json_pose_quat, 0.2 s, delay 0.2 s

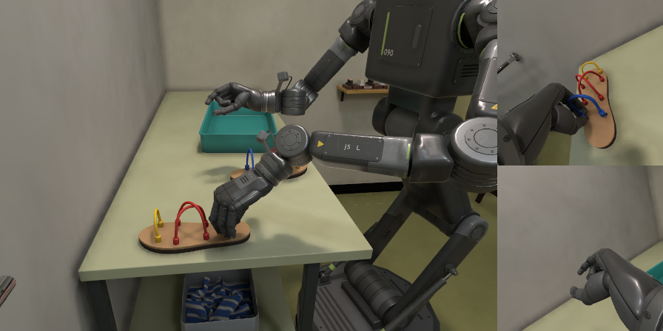R 542 -135 219, 92 13 -36, 30 -83 47, 15, tips 15 25 125, 15 68 125, 6 43 74, -10 40 66, -22 39 59. L 590 175 46, 18 -8 -98, -98 -11 -17, 2, tips 13 -37 124, 22 -54 126, 4 -55 125, -13 -48 122, -28 -50 110. Base. Camera 722 735 454, -28 -86 -42, -95 31 1
{"right": {"position": [0.542, -0.135, 0.219], "rotation": [0.107, 0.779, 0.272, 0.555], "gripper": 0.015, "thumb": [0.015, 0.025, 0.125], "index": [0.015, 0.068, 0.125], "middle": [0.006, 0.043, 0.074], "ring": [-0.010, 0.040, 0.066], "little": [-0.022, 0.039, 0.059]}, "left": {"position": [0.590, 0.175, 0.046], "rotation": [0.031, -0.740, 0.666, -0.094], "gripper": 0.002, "thumb": [0.013, -0.037, 0.124], "index": [0.022, -0.054, 0.126], "middle": [0.004, -0.055, 0.125], "ring": [-0.013, -0.048, 0.122], "little": [-0.028, -0.050, 0.110]}, "base": [0.000, 0.000, 0.000]}

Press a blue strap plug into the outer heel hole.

{"right": {"position": [0.543, -0.136, 0.219], "middle": [0.006, 0.044, 0.074], "little": [-0.021, 0.039, 0.058]}, "left": {"position": [0.590, 0.175, 0.043], "rotation": [0.033, -0.740, 0.665, -0.095], "gripper": 0.000, "thumb": [0.017, -0.056, 0.117], "index": [0.020, -0.040, 0.120], "middle": [0.004, -0.049, 0.123], "ring": [-0.013, -0.049, 0.122], "little": [-0.028, -0.049, 0.110]}}
